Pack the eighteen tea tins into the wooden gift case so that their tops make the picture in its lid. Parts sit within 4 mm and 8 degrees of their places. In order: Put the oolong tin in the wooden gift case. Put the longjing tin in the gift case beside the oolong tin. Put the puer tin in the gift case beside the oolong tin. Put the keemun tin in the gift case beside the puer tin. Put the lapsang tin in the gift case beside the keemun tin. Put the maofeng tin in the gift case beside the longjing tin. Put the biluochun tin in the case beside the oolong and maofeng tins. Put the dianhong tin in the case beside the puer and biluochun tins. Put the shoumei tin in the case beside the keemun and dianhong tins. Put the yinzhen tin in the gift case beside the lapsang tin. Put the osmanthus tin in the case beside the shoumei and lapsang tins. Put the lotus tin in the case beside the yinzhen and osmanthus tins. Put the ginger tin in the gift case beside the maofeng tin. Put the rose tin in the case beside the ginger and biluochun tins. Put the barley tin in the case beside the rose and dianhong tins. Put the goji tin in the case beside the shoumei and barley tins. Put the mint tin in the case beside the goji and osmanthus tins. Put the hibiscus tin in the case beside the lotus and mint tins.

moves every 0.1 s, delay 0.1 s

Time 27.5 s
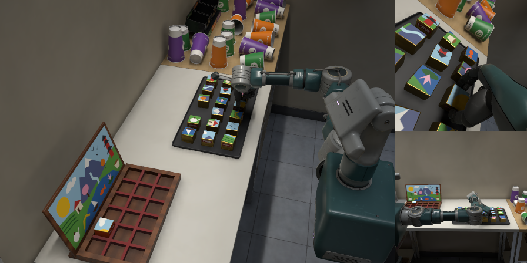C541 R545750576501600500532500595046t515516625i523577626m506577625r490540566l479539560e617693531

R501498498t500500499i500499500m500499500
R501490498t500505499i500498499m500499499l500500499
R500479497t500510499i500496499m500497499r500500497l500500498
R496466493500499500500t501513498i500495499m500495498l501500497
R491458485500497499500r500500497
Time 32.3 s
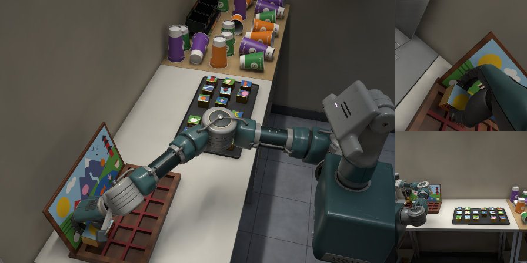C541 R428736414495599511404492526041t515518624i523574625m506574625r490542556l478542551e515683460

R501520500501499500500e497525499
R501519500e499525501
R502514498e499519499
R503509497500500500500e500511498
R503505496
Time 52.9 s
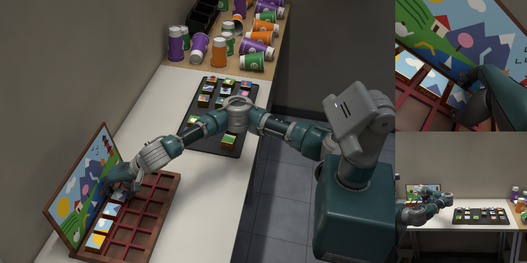C541 R440747456492600503404491525045t515516625i524576626m507576626r490543556l478541551e533702501

R510475507500495500500t500497500i500503500m500503500e509486512
R519472517500491500500t500499500r500499501l500499501e521487524
R533479530500484500500r500499502l501498503
R544489540500479499500r500498506l501498505
R554497549500474499500r500499504l500499503
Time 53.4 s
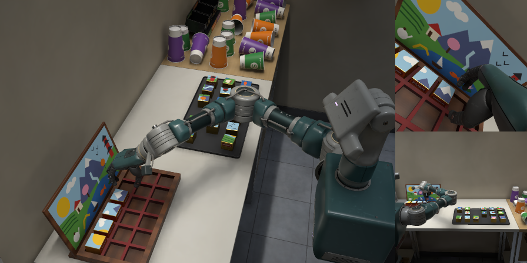C541 R448737462492600502401491513050t515514625i524579626m507579626r490542557l478540552e541697510

R558499553500472499500l500500502
R561500555500471498500r500498503l500500502
R561500555501471498500
R561500555501470498500r500499503
R561500555501470498500r500500502l501500502
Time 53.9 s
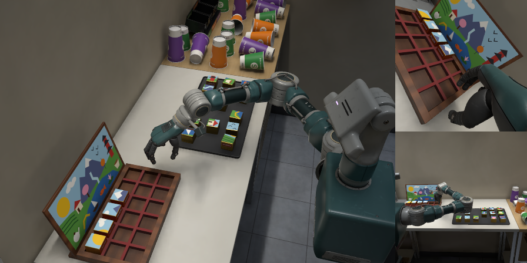C541 R476737488495600498406494467050t515514625i524579626m507579626r490539563l478539557e576697530

R561502555501470498500
R561504555501470498500r500501501l500500502
R561506555501470497500r500501501l500500501
R561507554502470497500
R558509550502472498500
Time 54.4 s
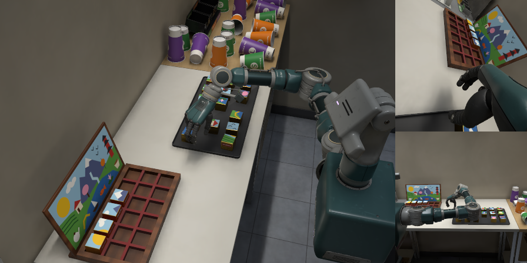C541 R507738515499600497434497425050t515514625i524579626m507579626r490540565l479539559e601696533

R554509546502474498500
R546509539502478498500
R537508531501482498500
R526506521501487498500
R516504512501492498500
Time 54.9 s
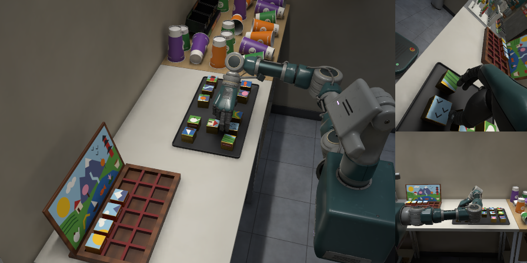C541 R531741537501600499470499405050t515514625i524579626m507579626r490540566l479539559e609694532

R507502505
R503501501
hold
R501499499500500500500
hold
R501503499t500498500i500502500m500502500
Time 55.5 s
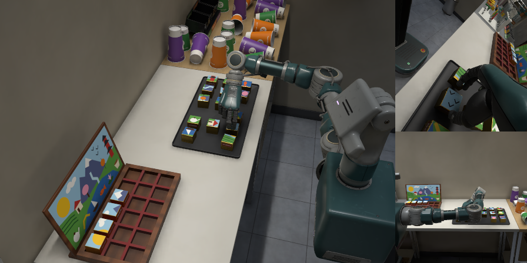C541 R535743540502600499477500403050t515514625i524579626m507579626r490540566l479539559e609694532

R501511499
R501516499500499500500t500498500
R501515498
R501510498
R501504498501500500500
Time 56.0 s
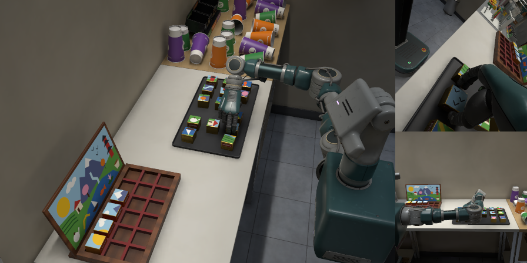C541 R535748540502600499478499402054t515512625i524581626m507581626r490540566l479539559e609695532

R501500499
Rm500501499
hold
Rt500503500i500497500m500496500
R500500499t500505500i500495500m500495500
R500501499m500495500
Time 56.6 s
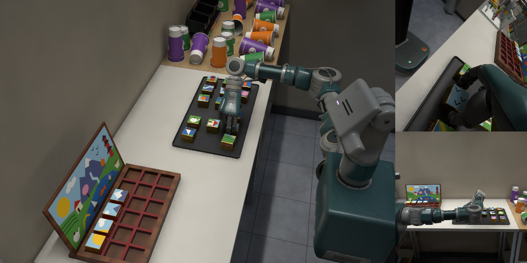C541 R536749540502600499478500402051t515513625i524580626m506580625r490540566l479539559e609695532

R500502499500501500500t500505500i500494500m500495500
Rt500504500i500494500m500495500
Rt500499500i500499500m500495500
R501498499t500504499i499498499m500499499
R501490499t501510499i499496499m500498499r500500498l500500498
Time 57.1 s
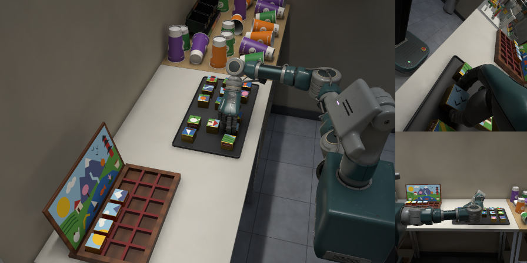C541 R535750540502600499477500403044t515515625i524575626m507574626r490540566l479539559e609695532

R500479498t501514498i499494499m500497499r500500497l501500497
R495466493500502501500m500495499
R488459488499506501500i500493499m500494499r500500497l501501497
R476460478499513501500r500500497
R463468470499519501500l500500498
